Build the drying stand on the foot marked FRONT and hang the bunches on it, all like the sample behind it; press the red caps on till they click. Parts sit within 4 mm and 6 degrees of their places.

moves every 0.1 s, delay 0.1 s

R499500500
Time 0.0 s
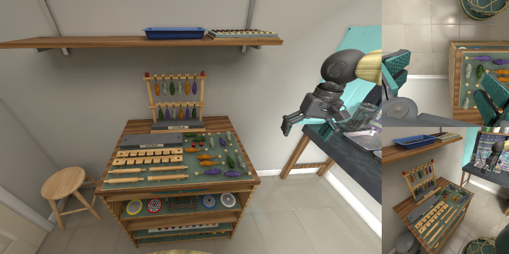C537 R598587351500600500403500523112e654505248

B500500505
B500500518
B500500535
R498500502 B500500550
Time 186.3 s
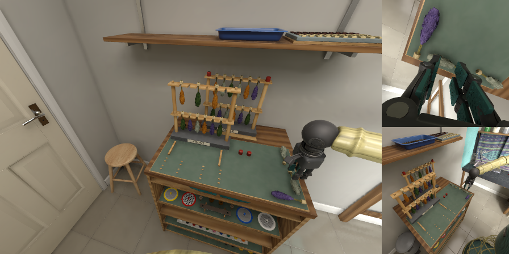C537 R610632341519598510509488599028e677558246

R523522469495510510500
R517517474496508509500
R511511482497506506500
R506507490498504503500
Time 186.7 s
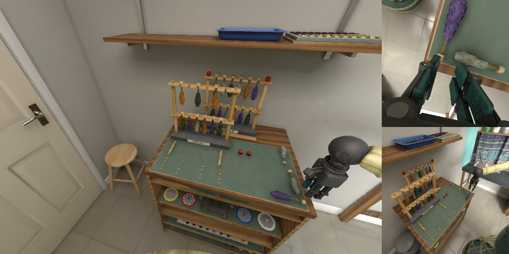C537 R620642327502600501527499596028e681571224

R502503496
hold
R499499500500500500500
hold
hold
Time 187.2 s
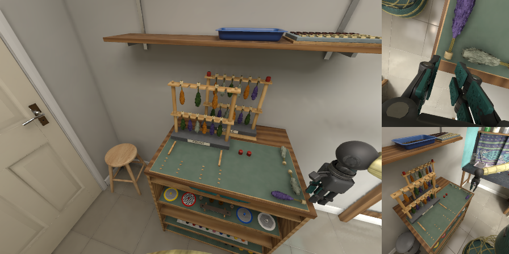C537 R621644325500600500529500596028e682571222

hold
hold
R499499501
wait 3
R501510500
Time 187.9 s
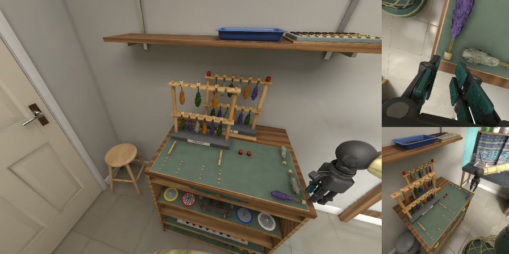C537 R621643325500600500529500596028e681571223

R502520500500499500500
R502525500
R500524500
R499519500
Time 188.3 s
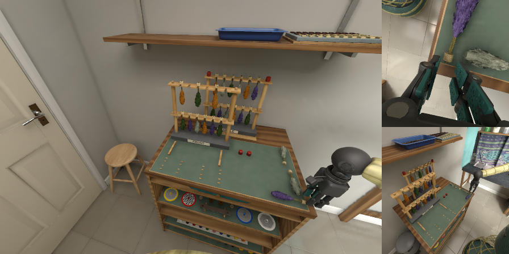C537 R622653325500600499528501596028e681572224

R499512500
R500507500
R499503500
R499501500
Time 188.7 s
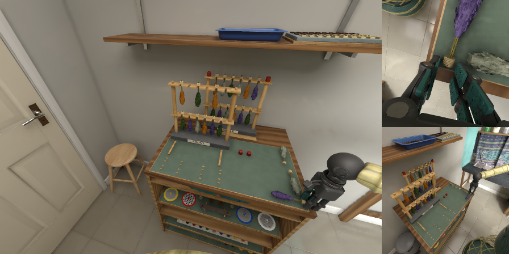C537 R622657325500600500528500596028e682573225

hold
R500499500500500500486
hold
hold
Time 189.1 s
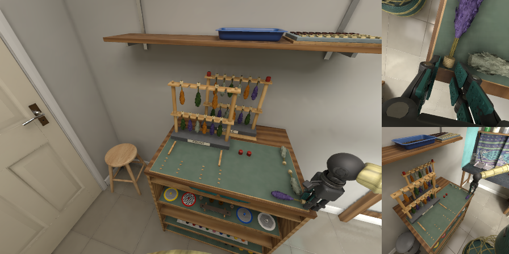C537 R622657325500600500528500596016e682573225

R499500500
R499498500
R499490500
R499481500500500499500
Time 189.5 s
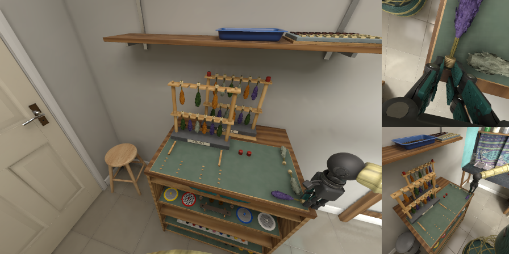C537 R622656325500600500528501596016e682573225

R497475503499498495500
R494471509498495491500e498488523
R487470517499493487500e495480538
R480470523500491485500
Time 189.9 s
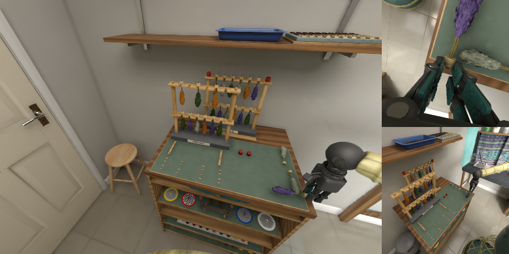C537 R620646328509600498524499597016e681570228

R474470527502490484500
R470470530503490484500
R468471530504489485500e479467556
R468471531505489485500e476470554
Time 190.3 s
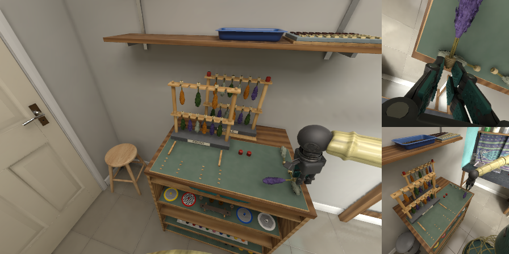C537 R610632340532595504508493599016e676556252

R468472531506489486500e473471551
R467472531506488486500e470470548
R467473531506488486500e468471545
R467473531506488487500e466472541
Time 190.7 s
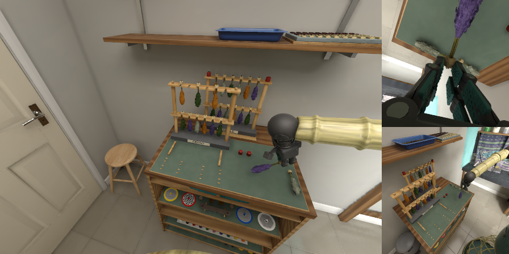C537 R596620354550585519488485598016e664543274

R467473531507488487500e466473537
R468473530507488487500e465475534
R468473529507488487500e466476530
R468473529508488487500e467477526
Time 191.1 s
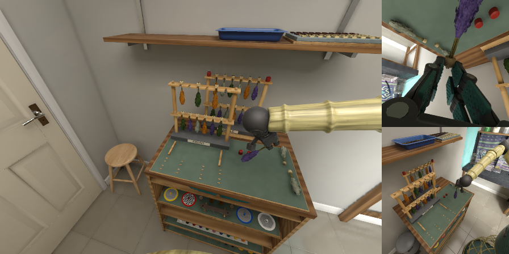C537 R582609368560571536467481593016e650531291

R469473529508488487500e466479524
R470474528507488488500e469479519
R471474527507487488500e470480516
R472474527508487487500e471481513
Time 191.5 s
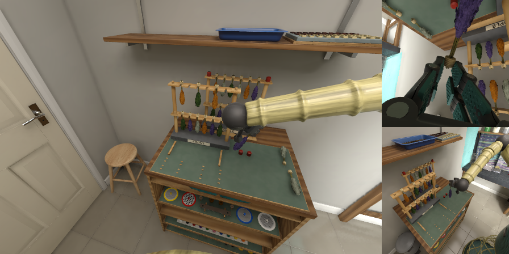C537 R569597380564554554448479583016e635521302

R473474526508487488500e471483511
R473474526508487488500e474482508
R474474524508487488500e476483506
R475475523508487488500e478485504
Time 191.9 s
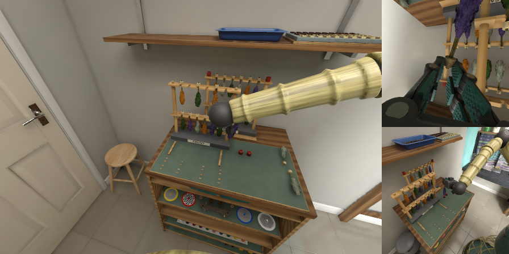C537 R557586392561535571429483569016e622513307

R476474523508487488500e481485502
R477474522507487488500e483486501
R478475521507487488500
R479475520508487489500
